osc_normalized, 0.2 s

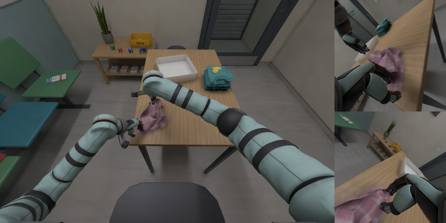R 545 72 924, -6 3 -100, 100 5 -6, 28, tips 12 19 104, 18 59 105, 4 60 105. L 404 150 852, 0 0 -100, -84 54 0, 30, tips 13 -18 104, 18 -60 105, 3 -61 105. Base. Head 0 48. Camera 117 2 1399, 60 0 -80, 0 -100 0

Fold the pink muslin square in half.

[-0.004, 0.004, -0.039, 0.001, -0.004, -0.023, 0.31, 0.000, 0.000, 0.000, 0.000, 0.000, 0.000, 0.000, 0.000, 0.000, -0.003, 0.001, -0.028, 0.000, 0.000, 0.000, 0.26, 0.000, 0.000, 0.000, 0.000, 0.000, 0.000, 0.000, 0.000, 0.000, 0.000, 0.000, 0.000, 0.000, 0.000]
